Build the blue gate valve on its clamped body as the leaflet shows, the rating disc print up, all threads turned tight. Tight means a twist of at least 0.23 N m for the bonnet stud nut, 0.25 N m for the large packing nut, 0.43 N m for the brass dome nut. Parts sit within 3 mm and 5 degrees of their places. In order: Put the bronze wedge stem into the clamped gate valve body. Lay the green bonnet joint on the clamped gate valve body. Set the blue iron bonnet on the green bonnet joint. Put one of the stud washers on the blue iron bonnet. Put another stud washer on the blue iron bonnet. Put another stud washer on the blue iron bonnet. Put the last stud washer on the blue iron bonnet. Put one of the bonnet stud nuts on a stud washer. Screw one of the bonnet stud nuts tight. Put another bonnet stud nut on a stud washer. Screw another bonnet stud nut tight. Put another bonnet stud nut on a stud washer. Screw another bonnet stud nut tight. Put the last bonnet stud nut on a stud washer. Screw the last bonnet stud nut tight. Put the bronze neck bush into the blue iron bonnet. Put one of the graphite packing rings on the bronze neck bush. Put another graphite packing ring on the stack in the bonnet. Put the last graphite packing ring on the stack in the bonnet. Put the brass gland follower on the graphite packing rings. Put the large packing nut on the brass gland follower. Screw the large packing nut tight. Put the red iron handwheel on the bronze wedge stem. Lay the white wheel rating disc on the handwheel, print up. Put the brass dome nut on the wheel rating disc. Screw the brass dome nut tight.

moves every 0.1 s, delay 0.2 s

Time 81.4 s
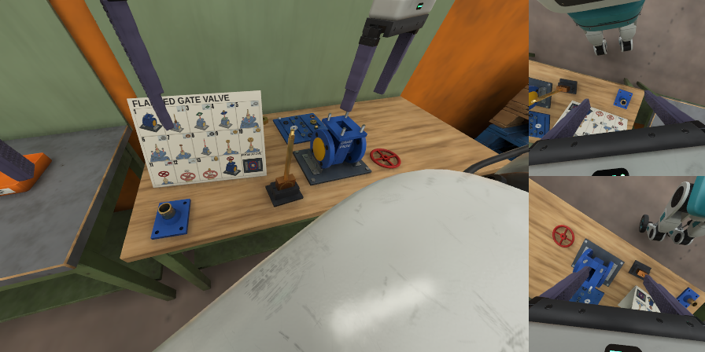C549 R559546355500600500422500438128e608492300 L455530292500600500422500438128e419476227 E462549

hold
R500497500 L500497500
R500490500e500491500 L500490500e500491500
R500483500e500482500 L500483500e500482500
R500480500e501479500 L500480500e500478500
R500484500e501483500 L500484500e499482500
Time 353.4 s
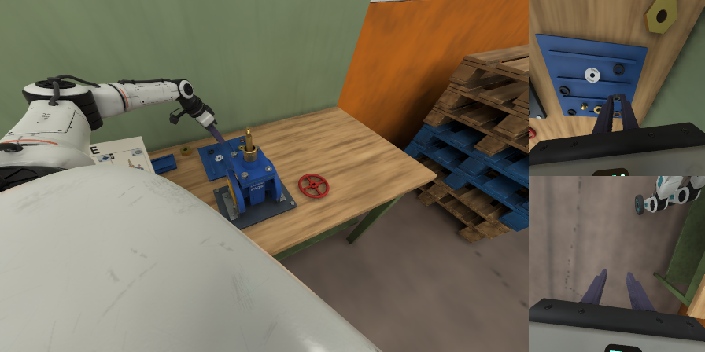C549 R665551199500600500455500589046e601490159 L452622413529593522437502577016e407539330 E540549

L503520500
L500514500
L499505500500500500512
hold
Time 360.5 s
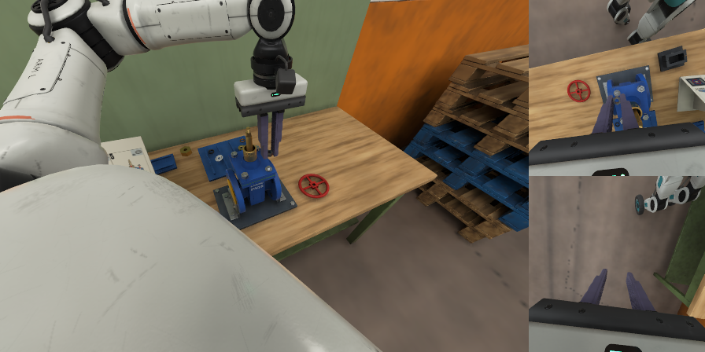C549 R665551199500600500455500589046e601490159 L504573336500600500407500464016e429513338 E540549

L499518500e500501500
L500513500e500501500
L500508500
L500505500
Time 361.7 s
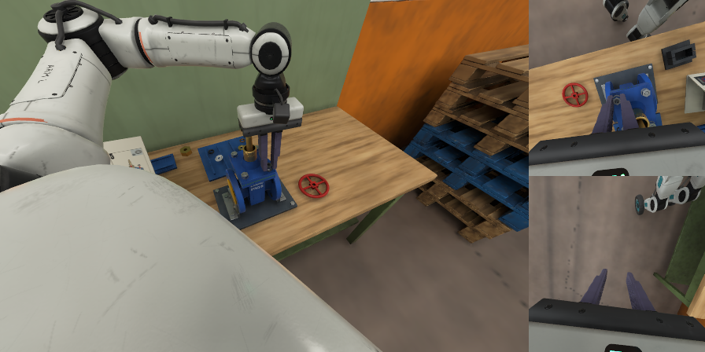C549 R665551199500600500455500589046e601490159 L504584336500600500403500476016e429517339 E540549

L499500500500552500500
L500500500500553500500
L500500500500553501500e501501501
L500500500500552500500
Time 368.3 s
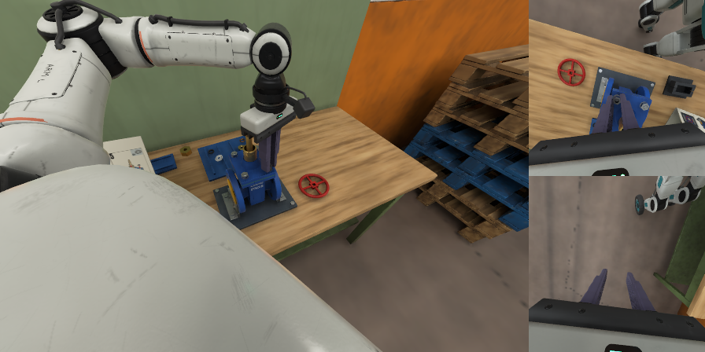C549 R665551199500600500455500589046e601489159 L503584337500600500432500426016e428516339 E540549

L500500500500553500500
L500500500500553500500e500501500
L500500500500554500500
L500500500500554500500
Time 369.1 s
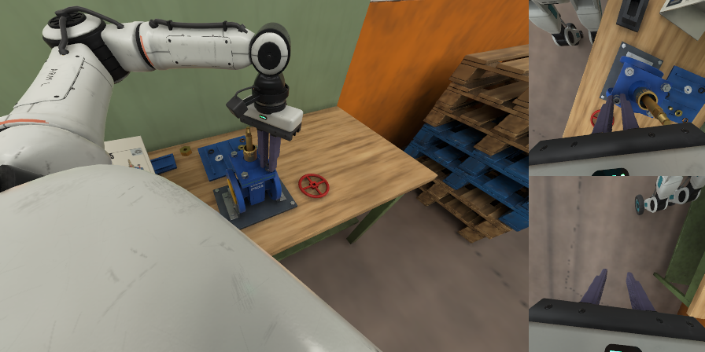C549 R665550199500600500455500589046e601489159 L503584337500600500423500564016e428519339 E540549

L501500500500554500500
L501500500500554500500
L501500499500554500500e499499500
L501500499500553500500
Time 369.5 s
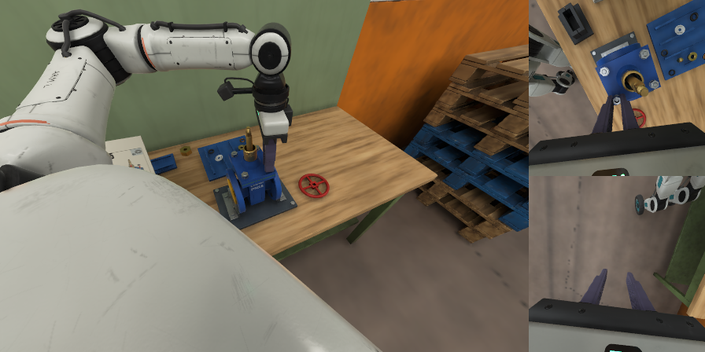C549 R665550199500600500455500589046e602489159 L503584337500600500493500600016e429520340 E540549

L501500499500553500500
L501500499500554500500
L501500499499554500500
L500500499499554500500e500500500
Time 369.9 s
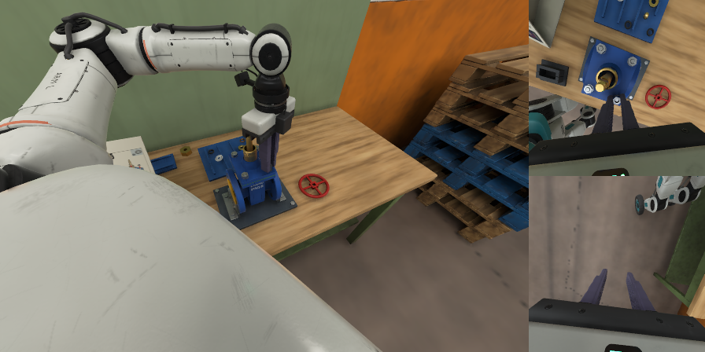C549 R665551199500600500455500589046e601489159 L503585337500600500567500574016e429521340 E540549

L500500499500554500500
L500500499500554500500
L500500499499554500500
L500500499499553500500e500501500
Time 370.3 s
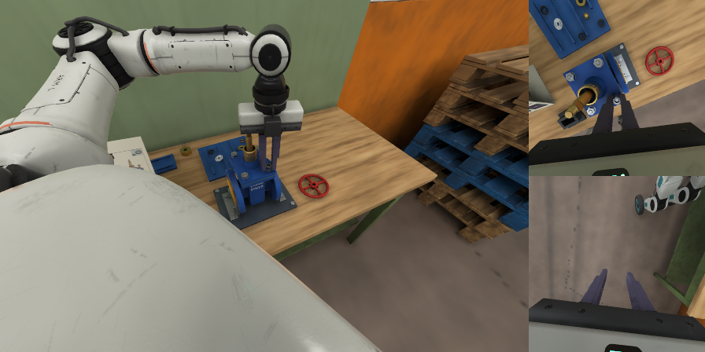C549 R665551199500600500455500589046e601490159 L503585337500600501600500503016e428522340 E540549

L500500499500553500500
L500500499500554500500
L500500499499550501510
L500500499500531501500
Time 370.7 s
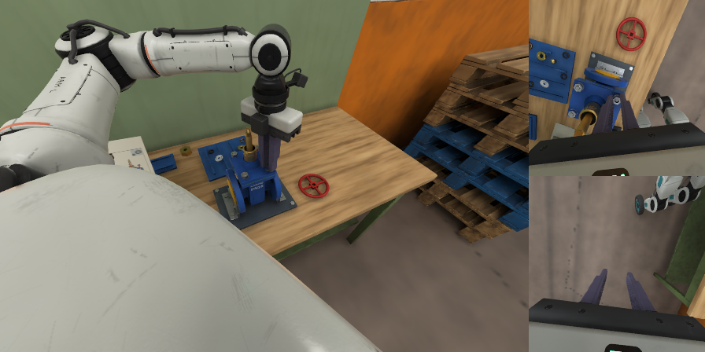C549 R665551199500600500455500589046e601490159 L503585337500600501571500430016e428523340 E540549

L499500499500511500500
hold
L500499500
hold
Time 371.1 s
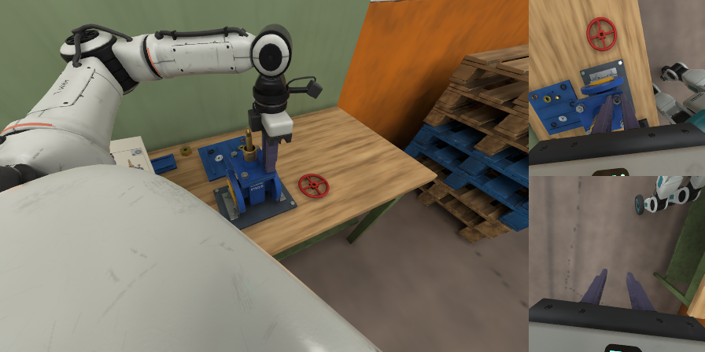C549 R665551199500600500455500589046e601489159 L503585337500600500530500405026e429524340 E540549

L500500500500500500500
L500500500
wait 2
L500500500500478500500e499494499
L500500500500455500500
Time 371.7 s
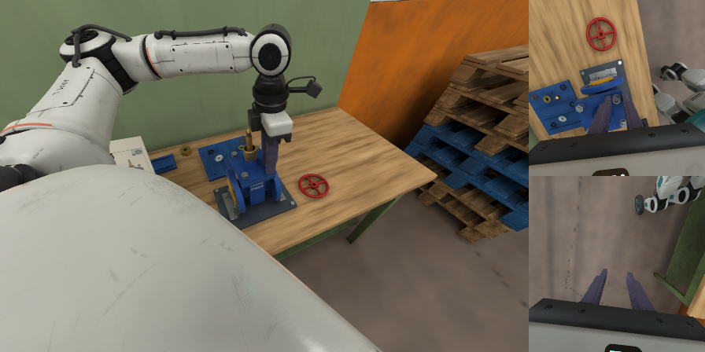C549 R665551199500600500455500589046e601490159 L503585337500600500530500405026e429524340 E540549

L500500500500447500500
L500500500500447500500
L500500500500446500500
L500500500500446500500e499495499
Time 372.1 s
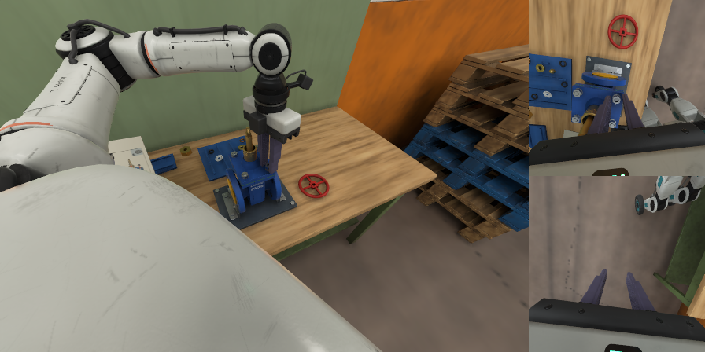C549 R665551199500600500455500589046e601489159 L503585337500600500574500433026e429522340 E540549

L500500500500447500500
L500500500500447500500
L500500500500446500500
L500500500500446500500
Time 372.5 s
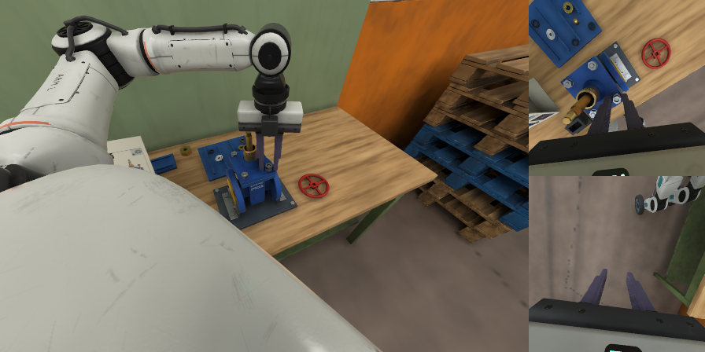C549 R665551199500600500455500589046e601489159 L503584337500600500600500507026e428521340 E540549

L500500500500447501500e501495500
L500500500500447501500
L500500500500446500500
L500501500500446500500
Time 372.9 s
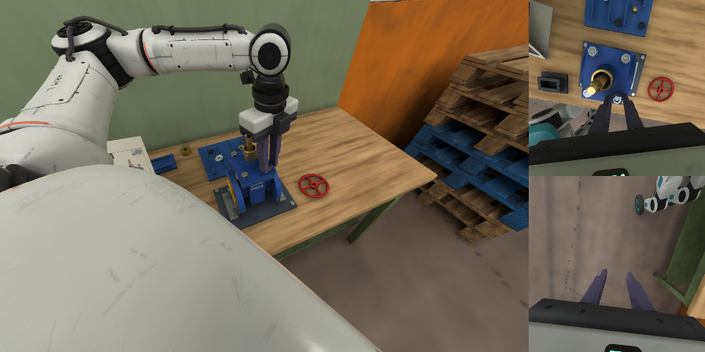C549 R665551199500600500455500589046e601489159 L503585337500600500564500577026e428521340 E540549

L500500500500447500500e500496499
L500500500500447500500
L500499500500446500500
L500500500500446500500e499495499
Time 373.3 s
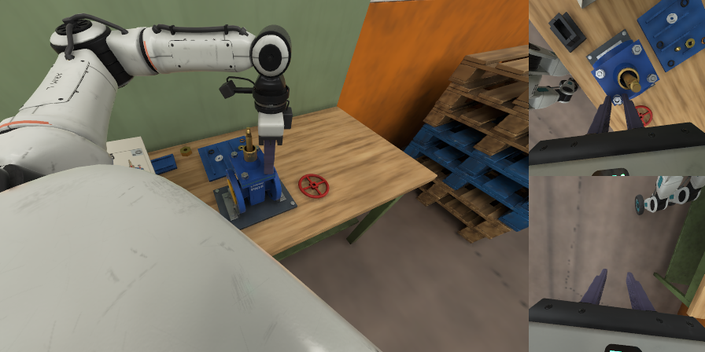C549 R665551199500600500455500589046e601490159 L503585337500600500489500599026e428520340 E540549

L500500500500447500500
L500500500500447500500
L500500500500447500500
L500500500500446500500
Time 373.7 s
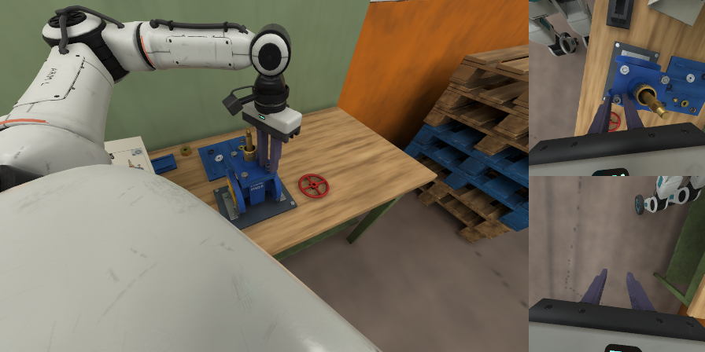C549 R665551199500600500455500589046e601490159 L503585337500600500427500568026e428518339 E540549

L500500500500446500500e501495499
L500500500500447500500
L500500500500447500500
L500500500500450500500
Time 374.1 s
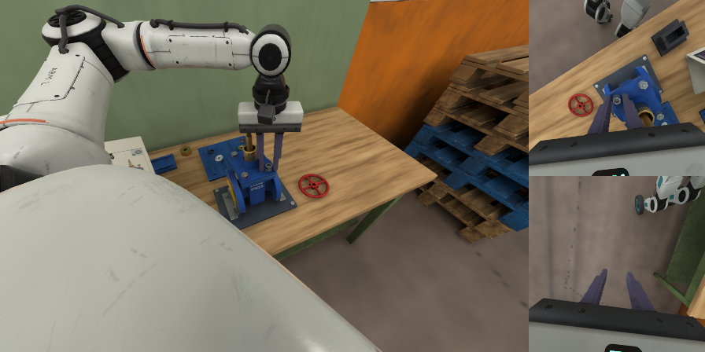C549 R665551199500600500455500589046e601490159 L503585337500600500401500485026e428517339 E540549

L500500500500469500500
L500500500500489500500
hold
L500500500500500500486
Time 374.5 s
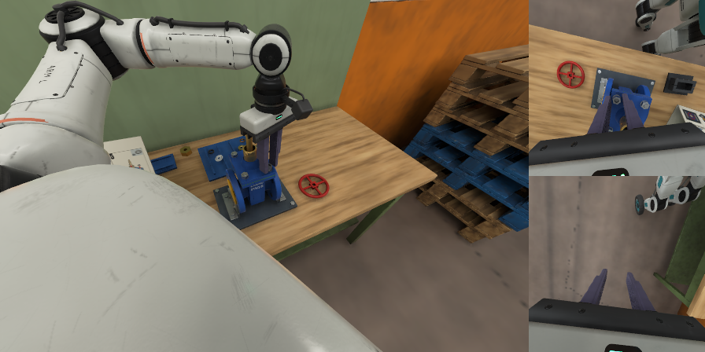C549 R665551199500600500455500589046e601490159 L503585337500600500431500427026e429517339 E540549

hold
hold
hold
hold
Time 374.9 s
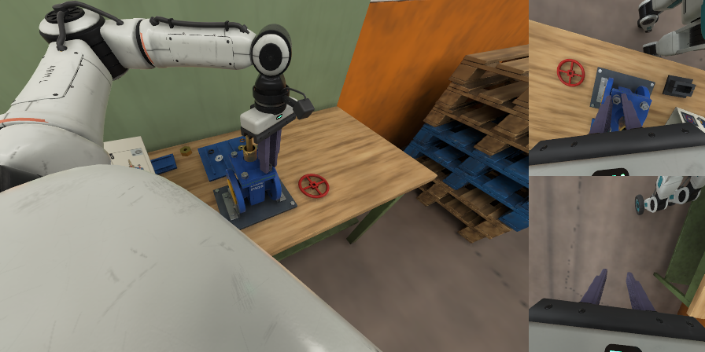C549 R665551199500600500455500589046e601490159 L503585337500600500433500426017e428517339 E540549

hold
L500500500500504500495e500496499
L500500500500522500500
L500500500500542500500
L500500500500552500500
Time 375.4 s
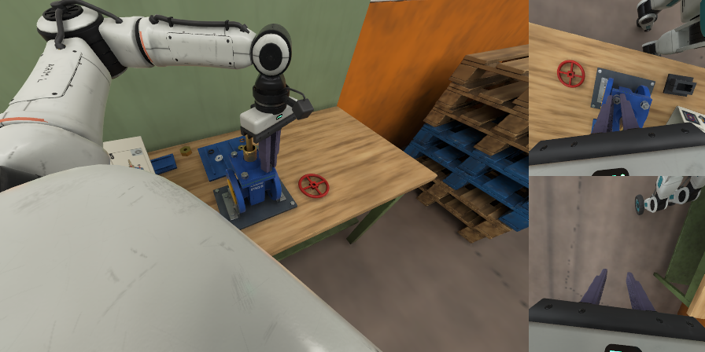C549 R665551199500600500455500589046e601489159 L503585337500600500428500430016e428516339 E540549

L500500500500554500500e500503501
L500500500500553500500
L500500500500553500500
L500500500500554500500e500501500
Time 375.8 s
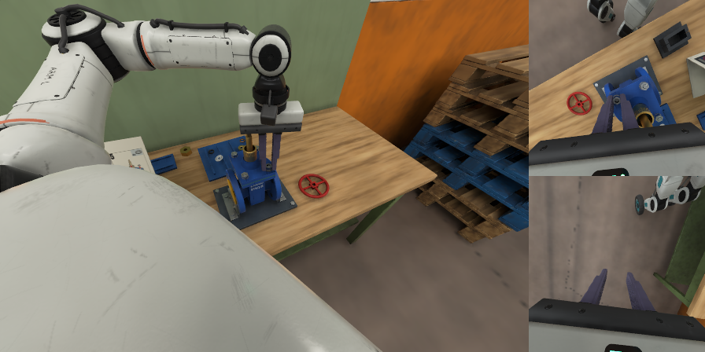C549 R665551199500600500455500589046e601490159 L503585337500600500400500500016e428518339 E540549

L500500500500554500500
L500500500500553500500
L500500500500553500500
L500500500500554500500e501501500
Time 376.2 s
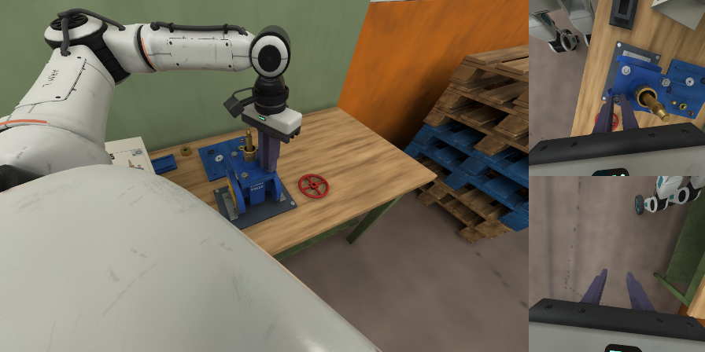C549 R665551199500600500455500589046e601490159 L503585337500600500431500572016e428519339 E540549

L500500500500554501500
L500500499500554501500
L500500499500553500500e501501500
L500500499499553500500
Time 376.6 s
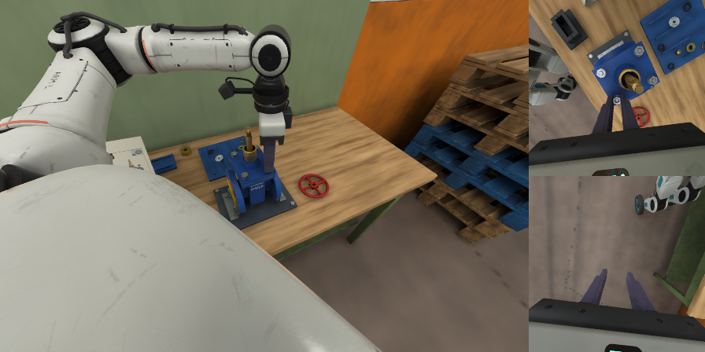C549 R665551199500600500455500589046e601490159 L503585337500600500494500600016e428520340 E540549

L500500499499554500500
L500500499500554500500
L500500499500554500500e501499500
L500500499499554500500
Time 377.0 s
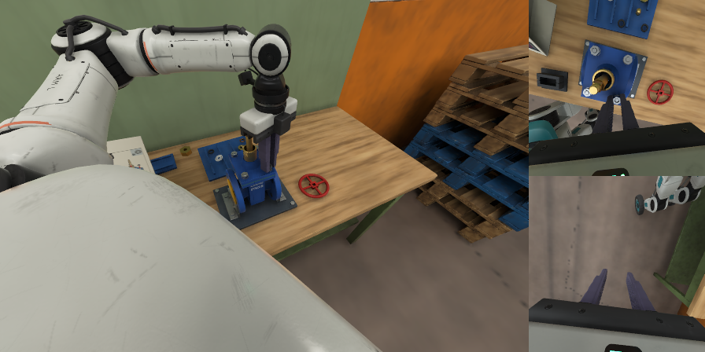C549 R665551199500600500455500589046e601489159 L503585337500600500575500566016e428521340 E540549

L500500499500553500500
L500500499500553500500
L500500499499554500500
L500500499499554500500e501500500
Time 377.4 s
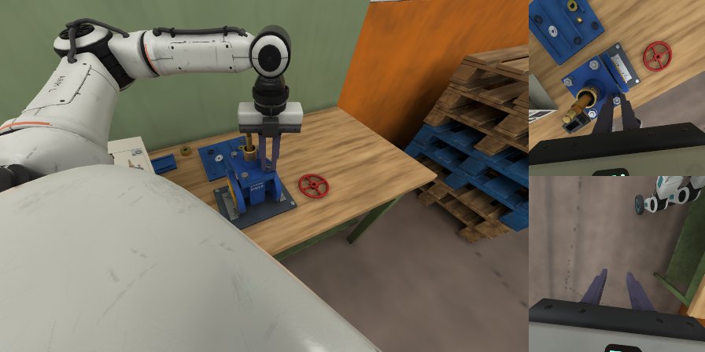C549 R665551199500600500455500589046e601490159 L503585337500600501600500492016e428522340 E540549

L500500499500553500500
L500500499500553500500
L500500499500550501510
L500500499500532501500
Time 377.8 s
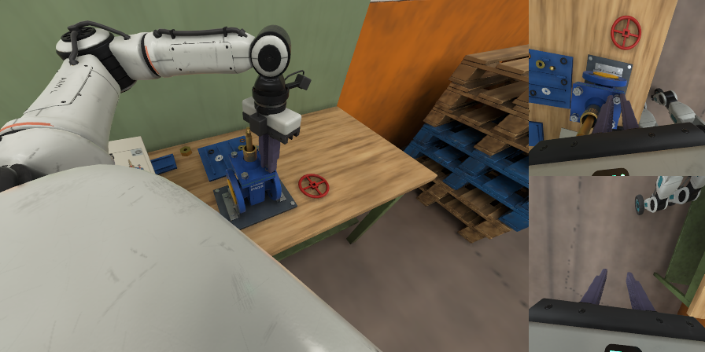C549 R665551199500600500455500589046e601490159 L503585337500600500564500423016e428523340 E540549

hold
hold
hold
hold
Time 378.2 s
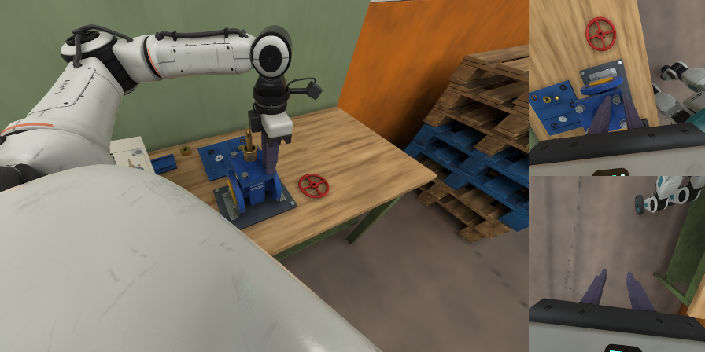C549 R665551199500600500455500589046e601490159 L503585337500600500530501405026e429524340 E540549

L500500500500478500500e498495499
L500500500500455500500
L500500500500447500500
L500500500500447500500
L500500501500446500500e499498500
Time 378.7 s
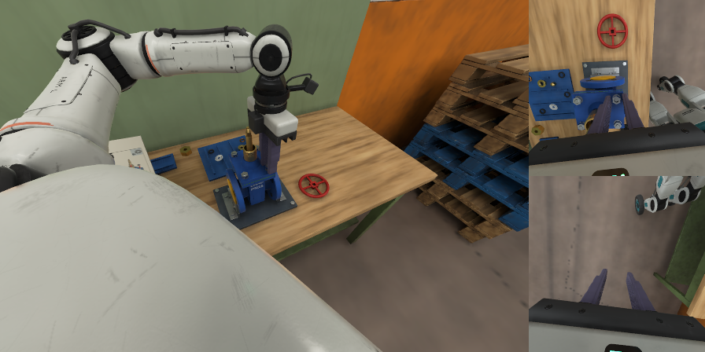C549 R665550199500600500455500589046e601489159 L503585337499600500559501419026e429522340 E540549

L500500500500446500500
L500500500501447500500
L500500500501447500500e499496499
L500500500500446500500
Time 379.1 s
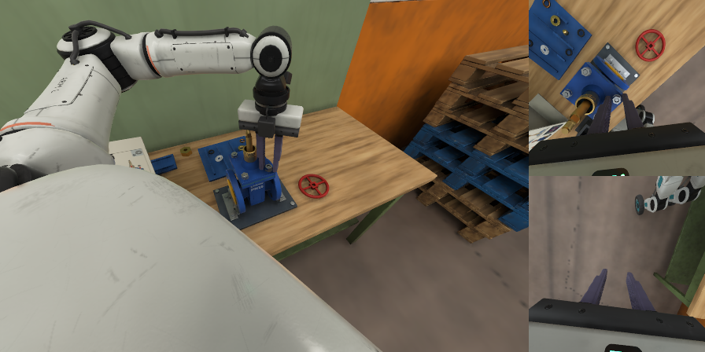C549 R665551199500600500455500589046e601490159 L503586337500600500599500487026e429523340 E540549

L500500500500446500500
L500500500500447500500e500498500
L500500500500447500500
L500500500500446500500e500496499
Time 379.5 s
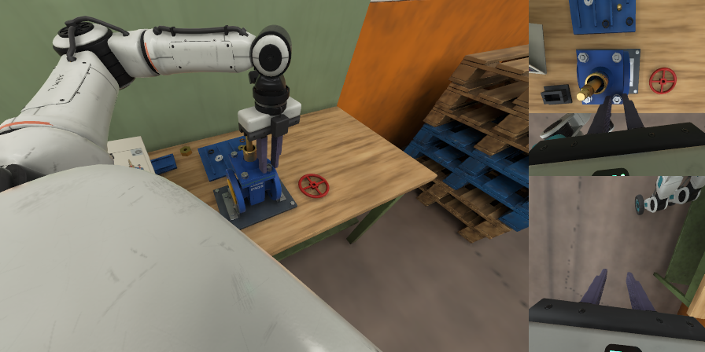C549 R665551199500600500455500589046e601490159 L503585337500600500578500562026e429521340 E540549

L500500500500446500500
L500499500500447500500
L500500500500447500500e500495499
L500500500500446500500
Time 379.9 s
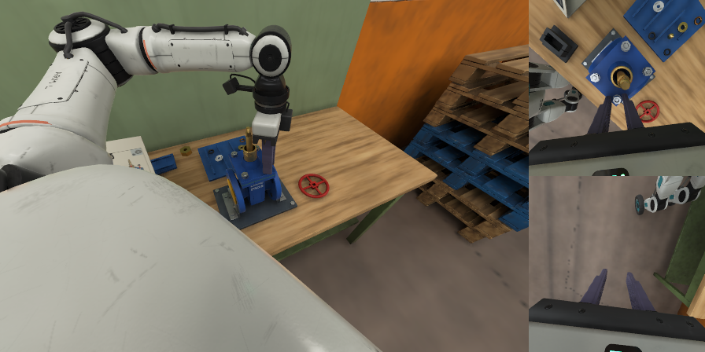C549 R665551199500600500455500589046e601490159 L503585337500600500509500600026e428520340 E540549

L500500500500446500500
L500500500500447500500
L500500500500447500500
L500500500500447500500e500495499
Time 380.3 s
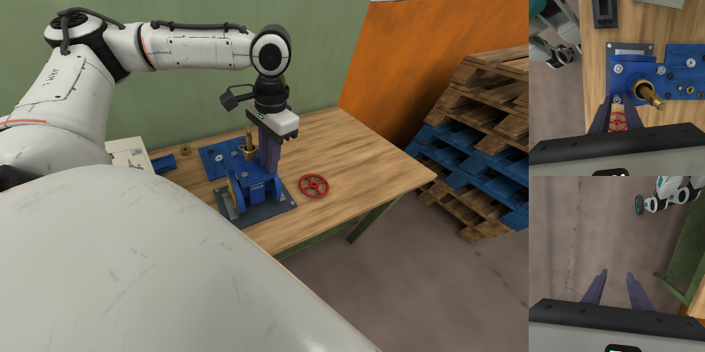C549 R665551199500600500455500589046e601489159 L503585337500600500434500575026e428519339 E540549

L500500500500446500500
L500500500500446500500
L499500500500447500500
L500500500500447500500e499496499
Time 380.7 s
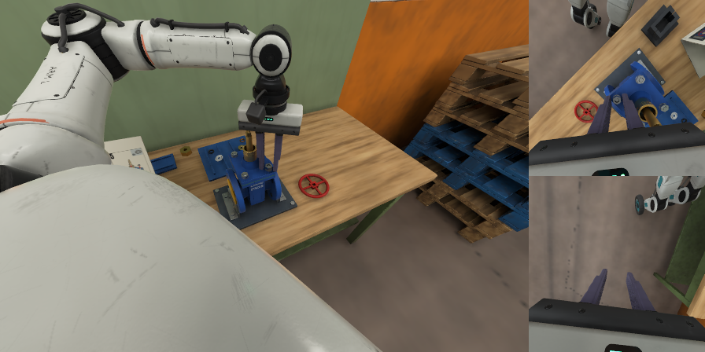C549 R665551199500600500455500589046e601489159 L504585337500600500400500505026e429517339 E540549

L500500500500450500500
L500500500500469500500
L500500500500489500500
hold
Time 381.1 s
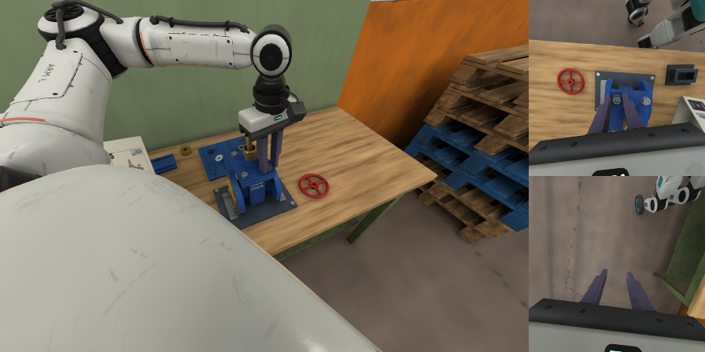C549 R665551199500600500455500589046e601489159 L503585337500600500426500433026e429516339 E540549

L500500500500500500486
hold
hold
hold
hold
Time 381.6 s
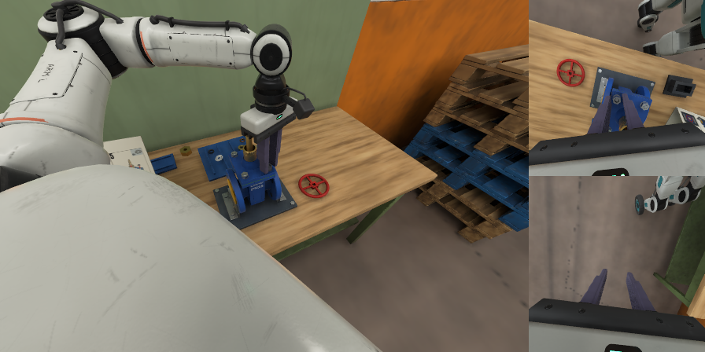C549 R665551199500600500455500589046e601489159 L503585337499600500433500426026e429516339 E540549

hold
L500500500500504500495
L500500500500522500500
L500500500500542500500e498500500
L500500500500552500500
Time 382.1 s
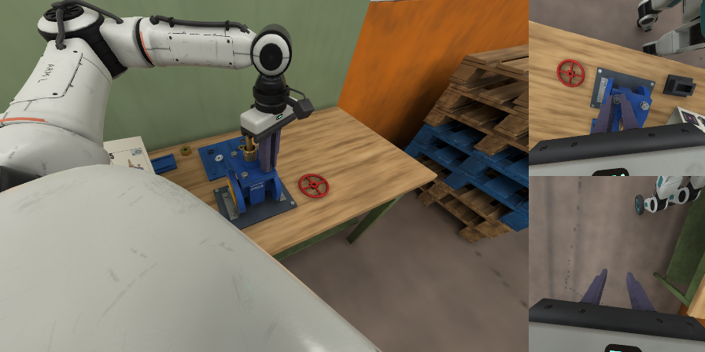C549 R665551199500600500455500589046e601489159 L503585337499600500432500427016e429516339 E540549

L500500500500554500500
L500500500500554500500
L500500500500553500500e499501500
L500500500499553500500
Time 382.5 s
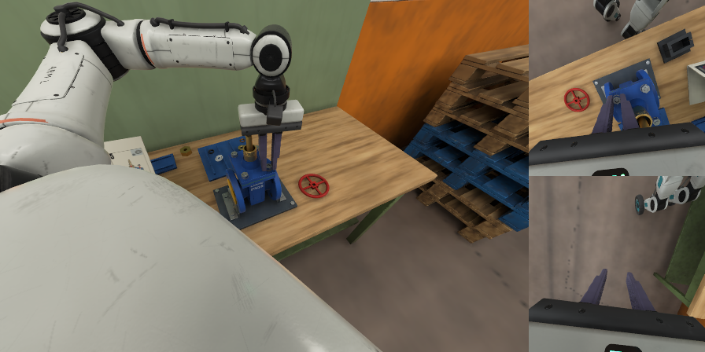C549 R665551199500600500455500589046e601489159 L503585337500600500400500490016e428518339 E540549

L500500500499554500500
L500500500500554500500
L500500500500553500500e499500500
L500500500500553500500
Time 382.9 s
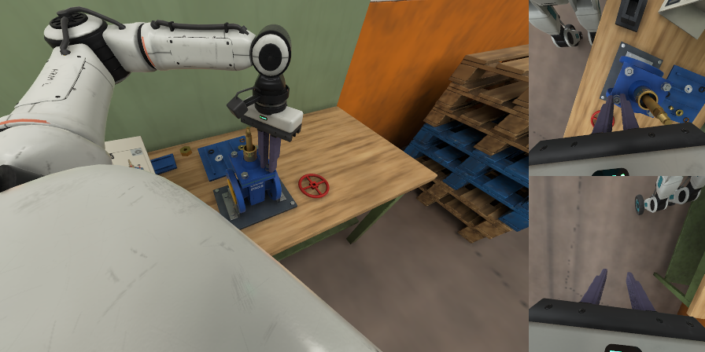C549 R665551199500600500455500589046e601489159 L503585337500600500424500565016e428519339 E540549

L500500499500554500500
L500500499500554500500
L500500499500554500500e500500500
L500500499500553500500
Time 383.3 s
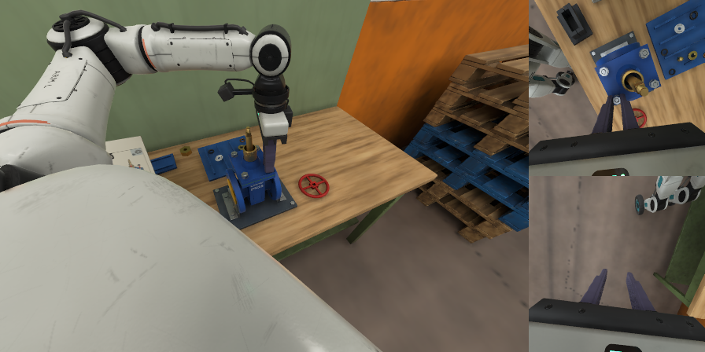C549 R665551199500600500455500589046e601489159 L503585337500600500494500600016e428520340 E540549

L500500499500553500500
L500500499499554500500
L500500499499554500500e500500500
L500500499500553500500
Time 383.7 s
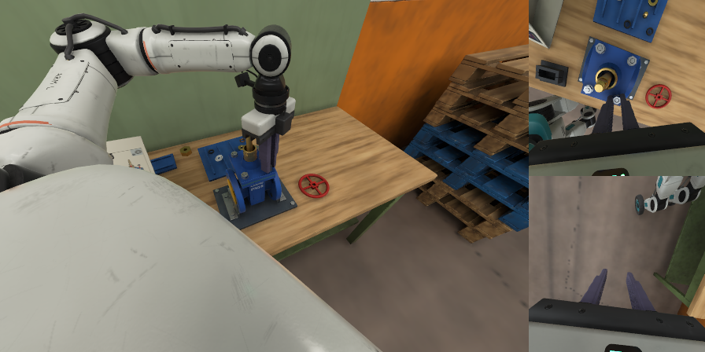C549 R665551199500600500455500589046e601489159 L503585337500600500568500574016e428521340 E540549

L500500499500554500500
L500500499500554500500
L500500499500553500500
L500500499499553500500e500500500
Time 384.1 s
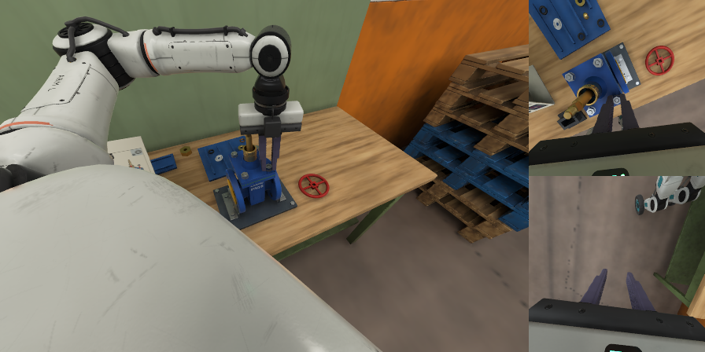C549 R665551199500600500455500589046e601490159 L503585337500600500600500502016e428522340 E540549

L500500499499554500500
L500500499500554500500
L500500499500550500510
L500500499500531500500
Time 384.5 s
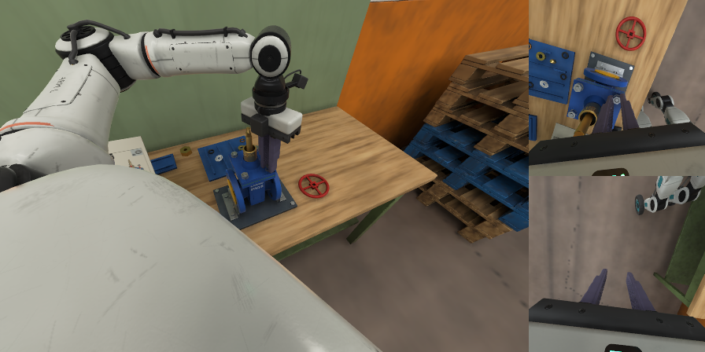C549 R665551199500600500455500589046e601490159 L503585337500600500571500429016e428523340 E540549

L500500499500511500500
L500500500
hold
hold
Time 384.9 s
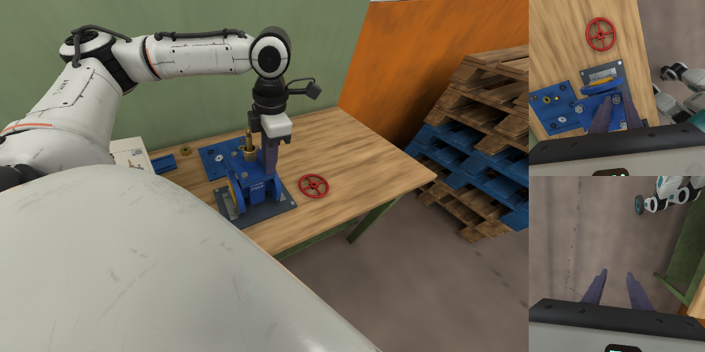C549 R665551199500600500455500589046e601490159 L503585337500600500530500404026e429524340 E540549

L500500500500477500500e500495499
L500500500500455500500
L500500500500447500500
L500500500500447500500
L500500500500447500500e500497500
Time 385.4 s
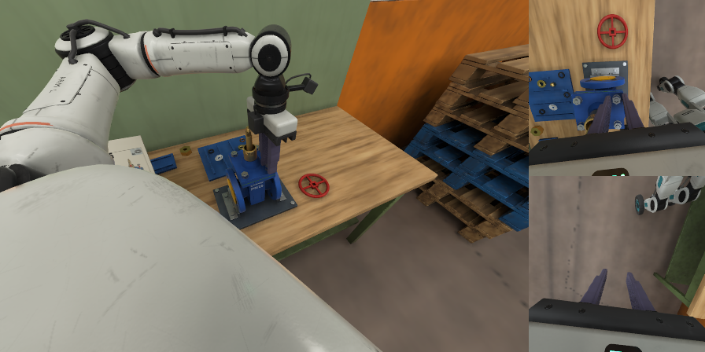C549 R665550199500600500455500589046e601489159 L503585337500600500559500419026e428522340 E540549

L500500500500446500500
L500500500500446500500
L500500500500447500500e501498500
L500500500500447500500
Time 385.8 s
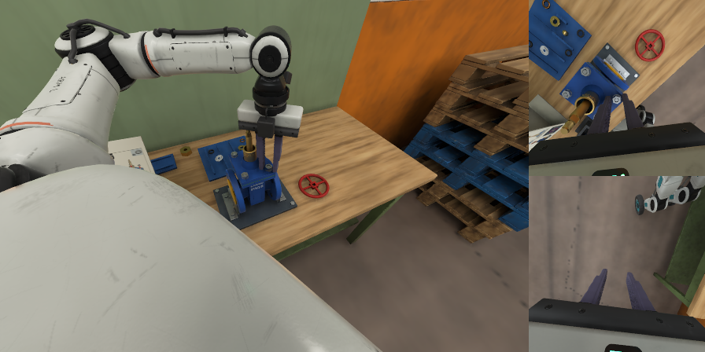C549 R665551199500600500455500589046e601490159 L503585337500600500599500487026e429522340 E540549

L500500500500446500500e500495499
L500500500500446500500
L500500500500447500500
L500500500500447500500
